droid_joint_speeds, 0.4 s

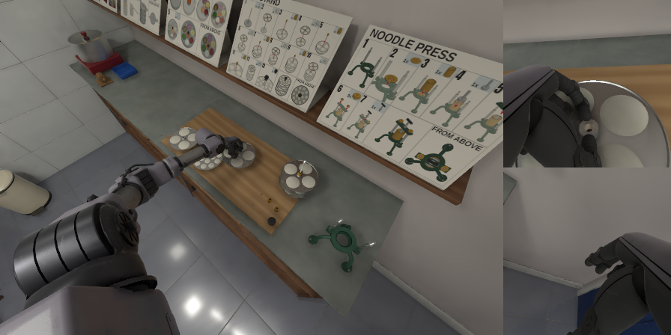R joints 21 3 116 -7 -100 0, 523 -319 284, 0 -13 -99, 99 -11 1, 96, tips 15 -12 123, 26 105 124, 5 106 125, -16 106 122, -40 102 103. L joints -2 47 75 56 -38 31, 473 584 70, 22 -40 -89, -80 -60 7, 8, tips 15 -29 108, 22 -59 110, 5 -45 62, -12 -43 55, -28 -40 51. Torso joints 550. Base. Head 56 57. Camera 199 57 850, 30 45 -84, 83 -55 0

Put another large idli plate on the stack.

[0.00, 0.01, 0.00, 0.01, 0.00, 0.00, 0.00, 0.000, 0.000, 0.000, 0.000, 0.000, 0.000, 0.000, 0.000, 0.000, 0.000, 0.000, 0.000, 0.000, 0.000, 0.000, 0.00, -0.01, 0.01, -0.01, 0.00, 0.01, 1.00, 0.000, 0.000, 0.000, 0.000, 0.000, 0.000, 0.000, 0.000, 0.000, 0.000, 0.000, 0.000, 0.000, 0.000, 0.000, 0.000, 0.000, -0.043, 0.000, 0.00, 0.00]
